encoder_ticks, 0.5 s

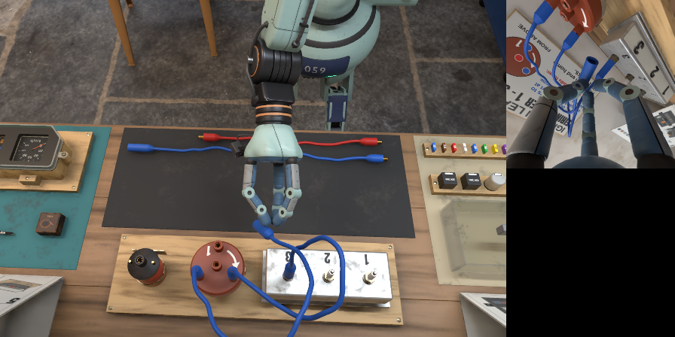R joints 20 18 123 -35 -38 -83, 581 -132 165, 90 2 -44, -14 96 -24, 9, tips 0 -12 148, 11 7 147, -13 3 146. Torso joints 255. Base. Camera 811 -148 772, -46 -3 -89, -4 100 -1
2277,2256,3444,1648,1620,1102,9,0,-12,148,11,7,147,-13,3,146,255,0,0,2048

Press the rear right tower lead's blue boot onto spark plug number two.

2263,2294,3429,1611,1520,1162,7,0,-9,147,12,7,147,-12,3,146,255,0,0,2048
